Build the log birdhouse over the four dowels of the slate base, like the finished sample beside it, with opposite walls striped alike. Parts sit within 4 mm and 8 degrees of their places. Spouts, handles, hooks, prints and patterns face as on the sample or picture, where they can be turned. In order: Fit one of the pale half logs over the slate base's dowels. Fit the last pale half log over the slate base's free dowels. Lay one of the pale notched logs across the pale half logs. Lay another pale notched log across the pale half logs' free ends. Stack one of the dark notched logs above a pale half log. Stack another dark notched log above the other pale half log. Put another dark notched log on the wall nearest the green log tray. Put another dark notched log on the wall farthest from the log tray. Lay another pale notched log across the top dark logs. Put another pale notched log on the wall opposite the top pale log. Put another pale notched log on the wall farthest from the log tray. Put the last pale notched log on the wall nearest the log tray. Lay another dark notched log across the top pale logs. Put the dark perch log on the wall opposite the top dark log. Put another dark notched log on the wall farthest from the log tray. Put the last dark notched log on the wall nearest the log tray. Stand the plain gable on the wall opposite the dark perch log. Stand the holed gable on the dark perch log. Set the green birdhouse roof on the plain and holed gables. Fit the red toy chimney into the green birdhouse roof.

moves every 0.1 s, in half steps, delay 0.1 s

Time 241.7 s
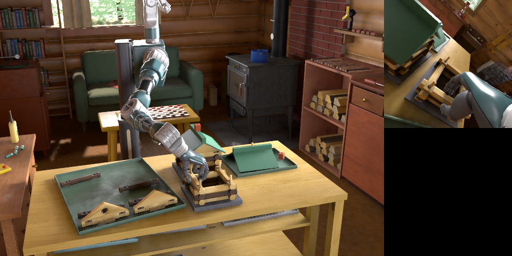C520 R500680610501600501596499529028t514525624i524568626m506569626r490543557l478541551e439632672

R485468512500512500500r500498507l501499506
R479476515500516500500t500501500
R473484516500520500500r500499505l501500504
R466494519500526500500r500500502
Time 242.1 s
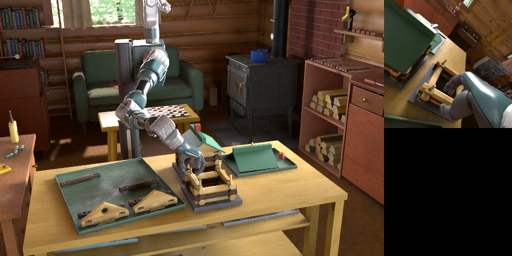C520 R496674612501600501598499520028t515525624i524568626m506568625r490540564l479539558e434633674

R461500520500530500500
R454506523500534500500r500500501e449518534
R453510522500536500500
R450510522500538500500
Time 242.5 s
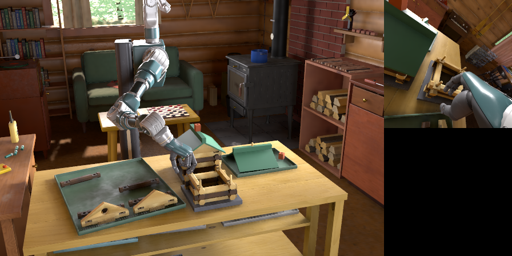C520 R487674616501600501600499497027t515526624i524568626m506568625r490540566l479539559e423637681

R450510522500538500500
R450510525500536500500
R450510525500536500500
R450510522500538500500
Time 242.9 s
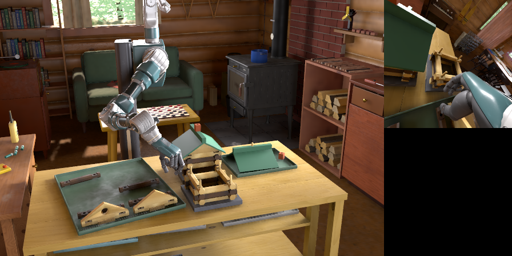C520 R476676620501600501596499471027t515526624i524568626m506568625r490540566l479539559e412642692

R450510522500538500500
R451510523500538500500
R451510523500536500500
R450510522500536500500
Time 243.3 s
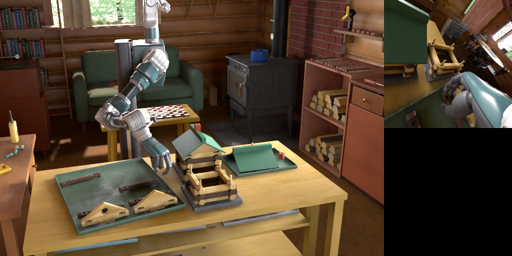C520 R465678625502600501584499445027t515526624i524568626m506568625r490540566l479539559e404646704

R449510524502538501500
R451510523500538500500
R453510522500536500500
R455512521500534500500
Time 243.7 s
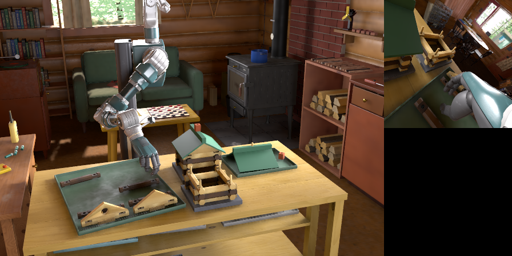C520 R453681630502600501564499423027t515526624i524568626m506568625r490540566l479539559e399650718

R458514520500532500500
R466520516500526500500
R475524513500520500500
R486528507500512500500
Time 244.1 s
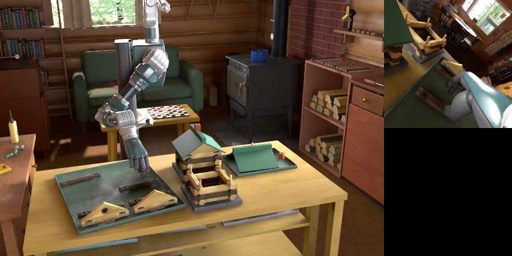C520 R446684632502600501549499413027t515526624i524568626m506568625r490540566l479539559e399653725

R493528507502506501500
R498520503
R501510503
hold
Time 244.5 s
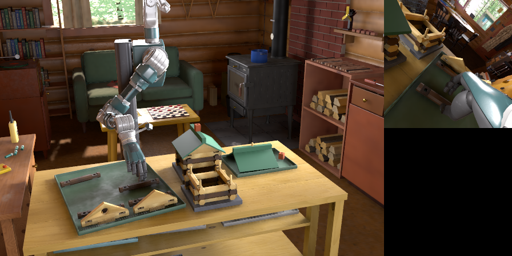C520 R444689633502600501545500411027t515526624i524568626m506568625r490540566l479539559e400655729

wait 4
R502500501
hold
hold
R503498502
hold
R503500502
R502510501498502499500
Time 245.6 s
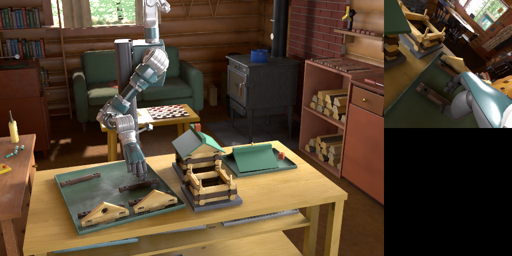C520 R444689633502600501545500411027t515526624i524568626m506568625r490540566l479539559e400655728

R502522501
R502528501499502502500
R503528502
R503526502
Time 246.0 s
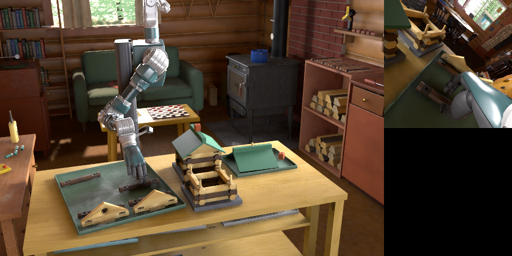C520 R444692633502600501544500410027t515526624i524568626m506568625r490540566l479539559e401656729

R501520503
R501510503
hold
hold
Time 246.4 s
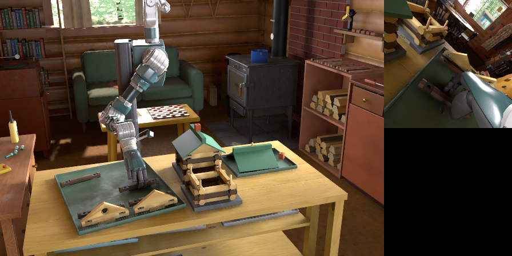C520 R444696633502600501544500410027t515526624i524568626m506568625r490540566l479539559e402657730

hold
R503500502t500505500i500494500m501495500
hold
Rt500505500i500494500
Rt500499500i500498500m500495500
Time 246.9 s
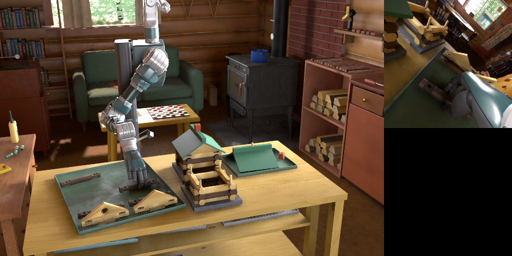C520 R445697633502600501544500410020t515529625i524564626m507564625r490540566l479539559e402657730

R501502503t500503499i500497499m499499499
R501498503t501509497i499495498m499497498r500501498l500500499
R503484502t502517495i499493497m499496497r500500497l500500497
R506466499t502517495i499492498m500494498
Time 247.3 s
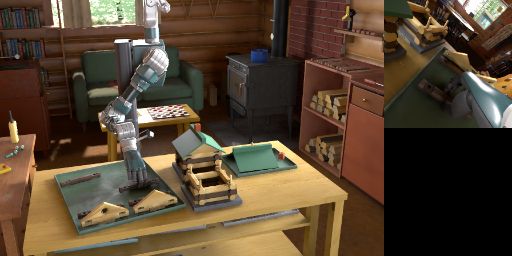C520 R444696633502600501544500410018t515530624i524563625m506563625r490540565l479539559e402657730

R508456495r500500497
R512456493t501515496r500500497l501501498
R515460488500502500500m500493498l501501498
R520462484i498491497r500500497l501501498
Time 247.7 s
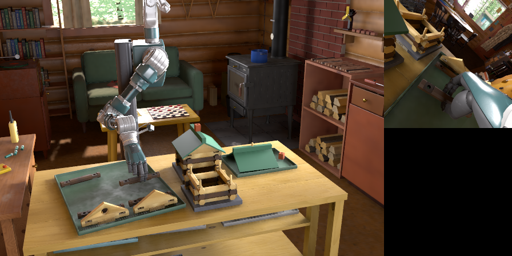C520 R446688631502600500544500410017t515531624i524563626m506564625r490540562l479540556e401655727

R523466479r500500497l500500498
R530468476500502500500
R535474472r500501497l500500498
R540478468500502500500
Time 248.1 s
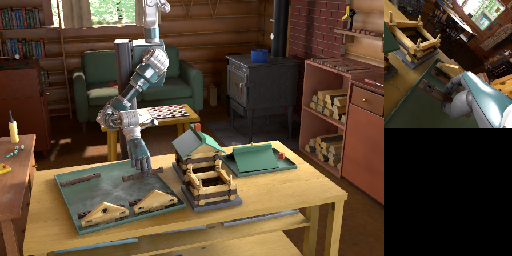C520 R452680625502600501542500409017t515531624i524562626m507563625r491540558l479540553e403653717

R547480464500504500500
R556480458t502515495r499501499l500501499
R572478451500504500500
R584478447499506502500
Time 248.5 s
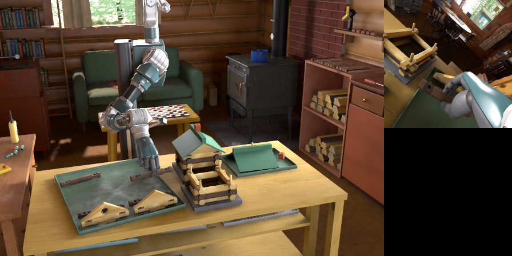C520 R463676616502600501540500408017t515531624i524562626m507563625r490541557l478541552e410651704

R593474448499506502500r500502499
R596474455500506500500
R601472463498506499500
R602474468497506501500
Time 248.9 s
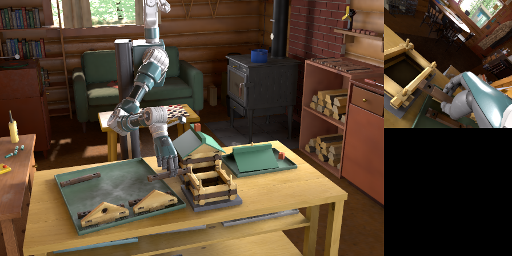C520 R483671605502600501536500407017t515531624i524562626m507563625r490543556l478541551e423648689

R603474474499506502500
R604474479500506500500
R604474487500506500500
R597476494498506499500
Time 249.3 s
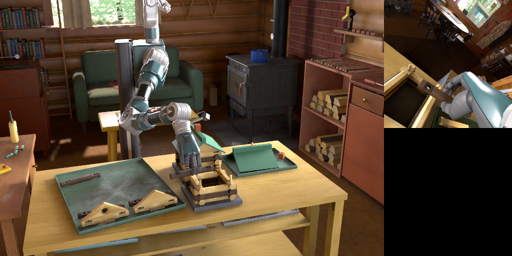C520 R501666600501600501532501405017t515531624i524562626m507563625r490543556l478541551e435644681

R582482498498506499500
R563490503
R546502503500502500500
R531512504
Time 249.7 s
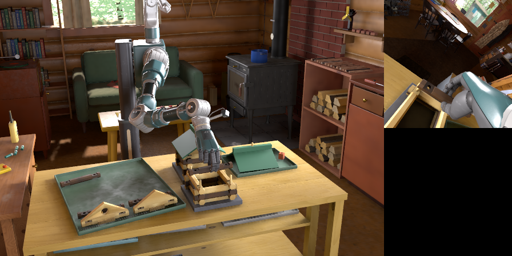C520 R517663599501600501529501404017t515531624i524562626m507563625r490543556l478541551e447639674

R519520503
R511524505
R507520504
hold
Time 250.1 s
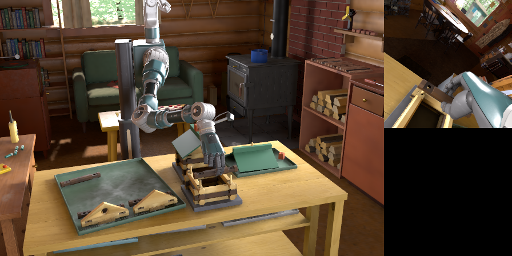C520 R521667599501600501529501404017t515531624i524562626m507563625r490543556l478541551e450639674

R501502503
hold
hold
Rt503515496m499493497
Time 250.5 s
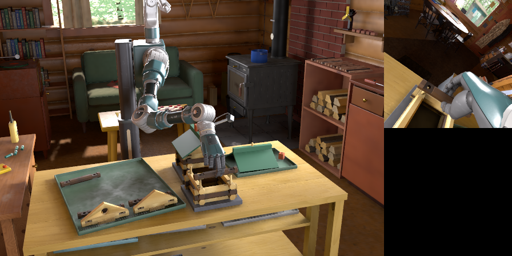C520 R521668599502600501529501404017t515531624i524562626m507563625r490543556l478541551e450639674

hold
hold
R502504504497504501500
R501506506496506502500
